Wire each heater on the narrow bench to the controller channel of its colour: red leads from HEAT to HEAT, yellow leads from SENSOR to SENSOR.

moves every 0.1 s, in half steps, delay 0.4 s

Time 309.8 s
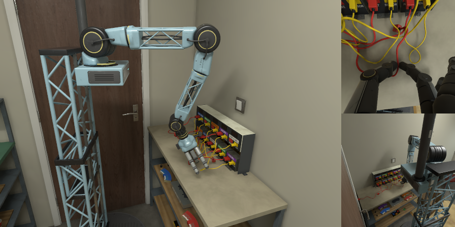C520 R541672525545589509520500402002t500487677i530625657m500512679r470622659e541500501

Ri500492506r500491507
Ri500492506m500482492r500492506
Ri500492506r500492505
Ri500492505r500494504
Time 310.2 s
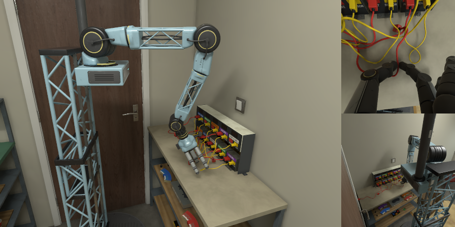C520 R541672525545589509520500402000t500487677i530619662m500511679r470617663e541500501

Ri500492505r500495503
Ri500493504r500494504
Ri500493504r500495503
Ri500494503
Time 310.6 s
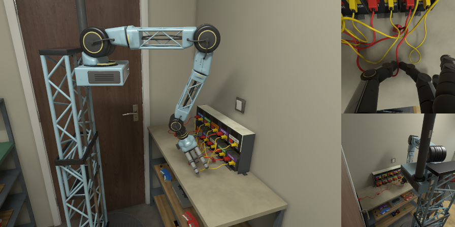C520 R541672525545589509520500402000t500487677i530610669m500511679r470607670e541500500

Ri500495502r500499500
Ri500496502r500499500
Ri500496502r500499500
Ri500496502r500497501
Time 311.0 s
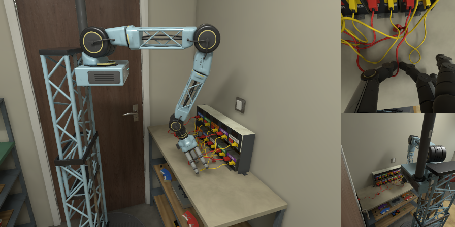C520 R541672525545589509520500402000t500487677i530601674m500511679r470602674e541500501

Ri500497501r500496502
Rr500496502
Rr500496502
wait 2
R501496498
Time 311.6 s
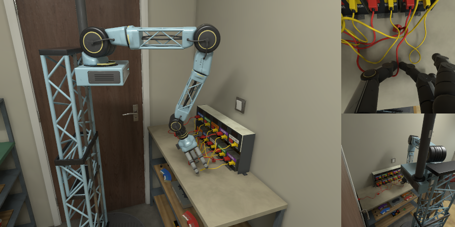C520 R541672525545589509520500402000t500487677i530594676m500511679r470597675e541500501

R504490497r500499500
R507486495
R507484495
R507484495
R507484495
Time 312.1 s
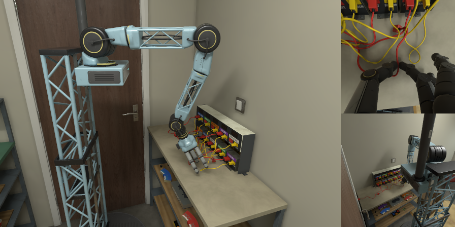C520 R541671524545589509520500402000t500487677i530594676m500511679r470595676e540499500

R507484495
R505484496
R505486496
R504490497
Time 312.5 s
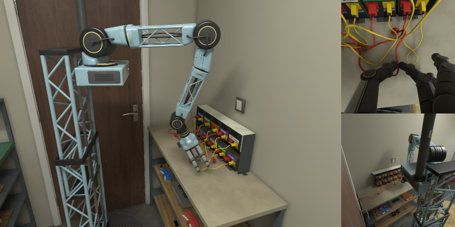C520 R543668523545589509520500402000t500487677i530594676m500511679r470594676e540496499

R503494499
hold
hold
hold
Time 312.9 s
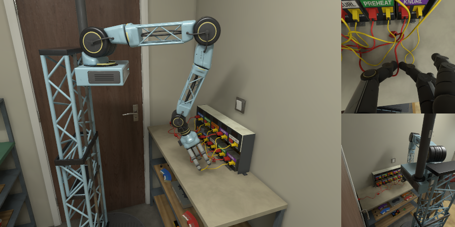C520 R544664522545589509520500402000t500487677i530594676m500511679r470594676e540492498

R501494498
R505488496
R510478494
R514470491
R517464489e493456496
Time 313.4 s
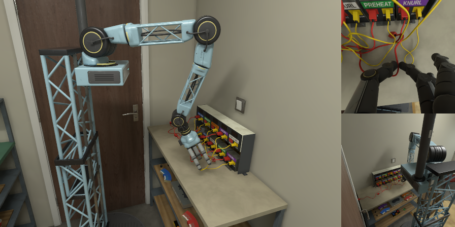C520 R544664522545589509520500402000t500487677i530594676m500511679r470594676e539491498

R520462488e492452498
R522458489
R522456489500502500500
R520456488
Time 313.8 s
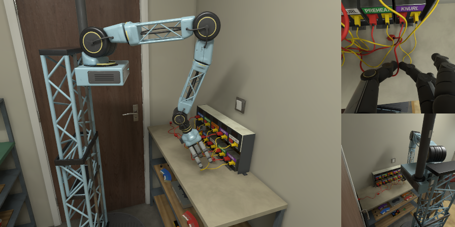C520 R546660521545589509520500402000t500487677i530594676m500511679r470594676e539486497

R520456488
R519454490
R518454491
R515452492
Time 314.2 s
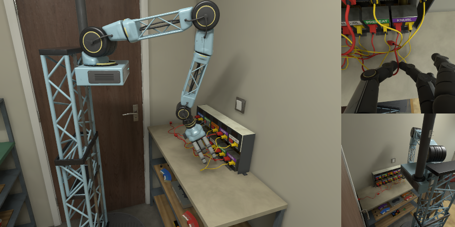C520 R551650518545589509519500402000t500487677i530594676m500511679r470594676e536473495

R511452492
R508458493
R505468496
R502476496
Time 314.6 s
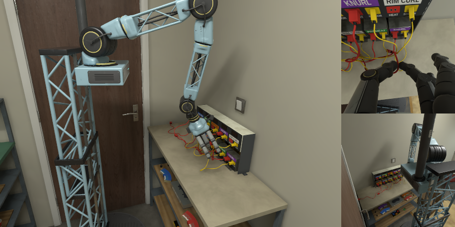C520 R555640516545589509519500402000t500487677i530594676m500511679r470594676e532462494

R501482498
hold
hold
hold
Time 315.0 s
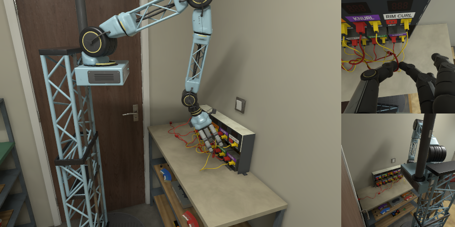C520 R557632515544589509519500402000t500487677i530594676m500511679r470594676e529455493

hold
R500498500
R500494500
R502490501
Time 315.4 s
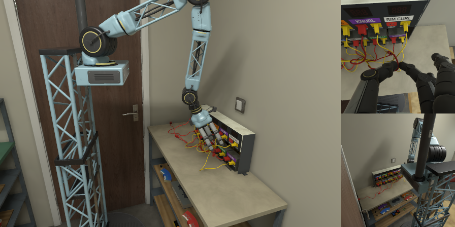C520 R557630515545589509519500402000t500487677i530594676m500511679r470594676e528454493

R504488502
R504488502
R504488502
R504488502
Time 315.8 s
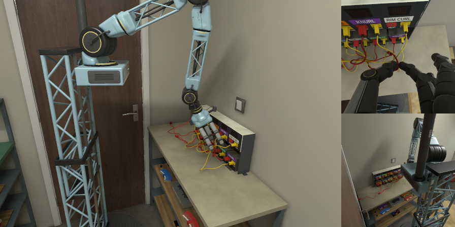C520 R557629515545589509519500402000t500487677i530594676m500511679r470594676e528453493

R504488502e495488509
R503488504e495488509
R501488503e494488506
R502488501
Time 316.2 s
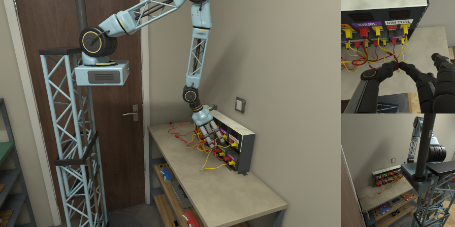C520 R558627516545589509519500402000t500487677i530594676m500511679r470594676e527451494

R503488499
R504488502
R503488504
R503488504
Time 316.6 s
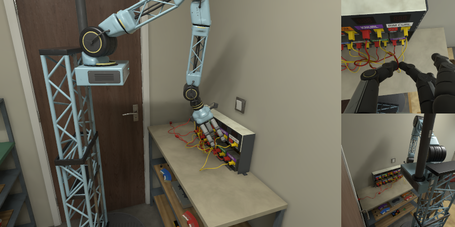C520 R559624517545589509519500402000t500487677i530594676m500511679r470594676e526448495

R502488501
R502488501
R504486502
R504486502
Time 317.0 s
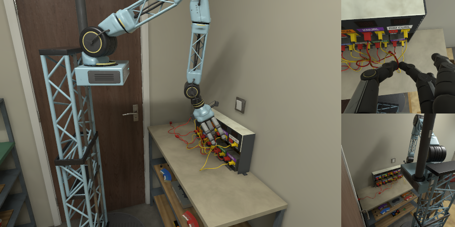C520 R559622517545589509519500402000t500487677i530594676m500511679r470594676e524446496

R504488502
R502488501
R502488501
R503488504
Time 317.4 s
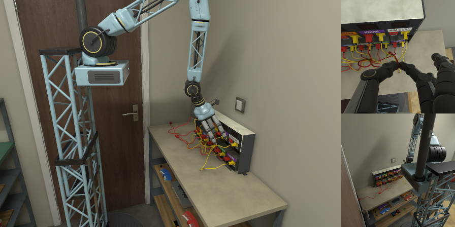C520 R560620518545589509519500402000t500487677i530594676m500511679r470594676e524444497

R503490504
R502494501
hold
hold
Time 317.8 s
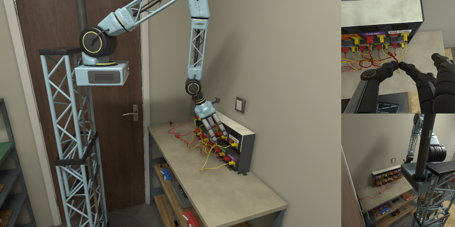C520 R561618518544589509519500402000t500487677i530594676m500511679r470594676e522442497

R498494504
R496488507
R493484512
R492482516
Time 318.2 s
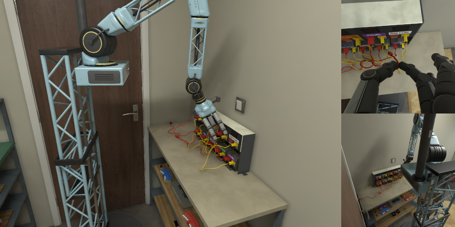C520 R561617518545589509519500402000t500487677i530594676m500511679r470594676e522441497

R489480517
R484482517
R477486513
R473492508
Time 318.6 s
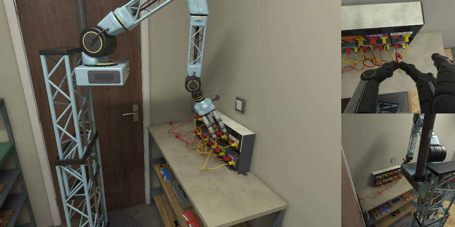C520 R560614521545589509519500402000t500487677i530594676m500511679r470594676e520438500

R470498505
R470504502
R471508498
R471510496
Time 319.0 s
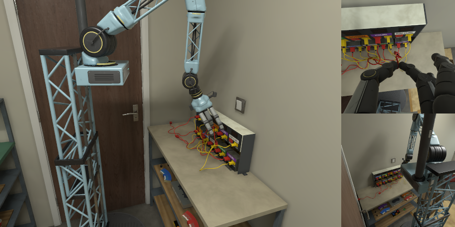C520 R556611523545589509519500402000t500487677i530594676m500511679r470594676e519435502

R472510494
R471512496e507512499
R473512495e509514500
R475510496e508512498
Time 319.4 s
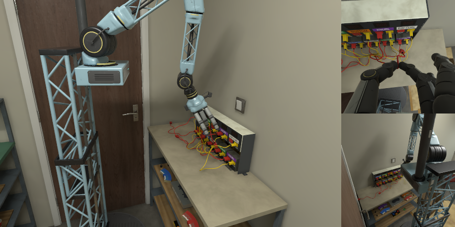C520 R550612524545589509519500402000t500487677i530594676m500511679r470594676e519436502

R480508496e506510497
R486508497
R495504497
R498500499
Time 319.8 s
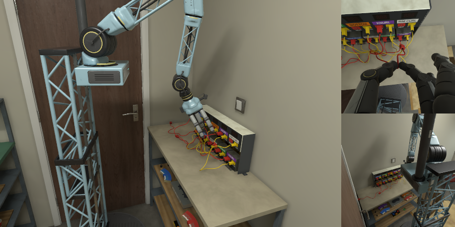C520 R544615523545589509519500402000t500487677i530594676m500511679r470594676e521439501

hold
hold
hold
R493500501
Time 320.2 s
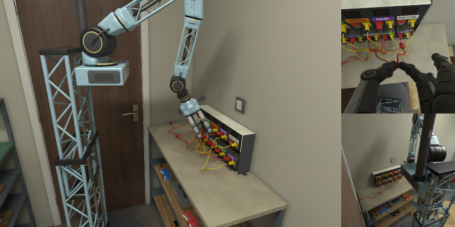C520 R542616522545589509519500402000t500487677i530594676m500511679r470594676e522441501

R485502503
R477502506
R471504507
R466506509
R462508512
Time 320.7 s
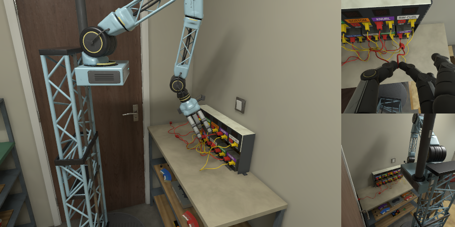C520 R541616522545589509519500402000t500487677i530594676m500511679r470594676e522441501

R462512512
R462514512
R463516510
R463516510
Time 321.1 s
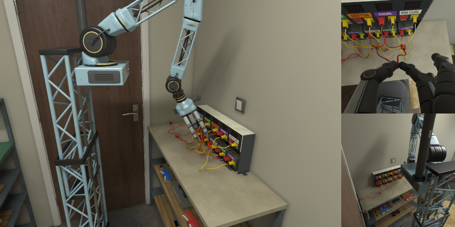C520 R535617524545589509519500402000t500487677i530594676m500511679r470594676e523443502

R465518511
R465520511e518538517
R465522511e520540517
R467522512e519542515
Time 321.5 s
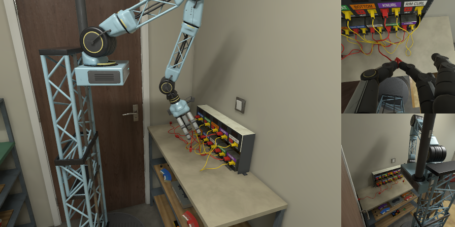C520 R527620526545589509519500402000t500487677i530594676m500511679r470594676e527448504

R474520511e516538513
R477518508e512534511
R483514507e510526507
R488512505e508520506
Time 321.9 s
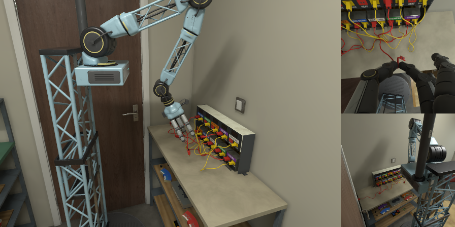C520 R518625529545589509519500402000t500487677i530594676m500511679r470594676e532459507

R492508502
R493506501
hold
hold
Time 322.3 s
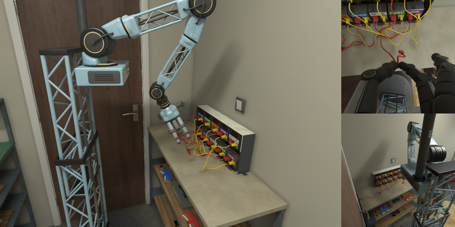C520 R514629531545589509519500402000t500487677i530594676m500511679r470594676e534465509

hold
hold
hold
hold
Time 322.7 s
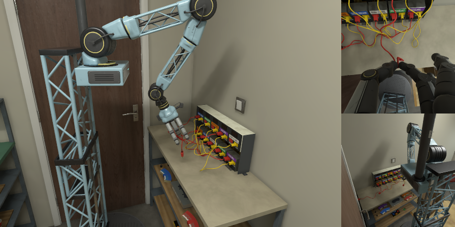C520 R513630531545589509519500402000t500487677i530594676m500511679r470594676e535466510

hold
hold
hold
hold
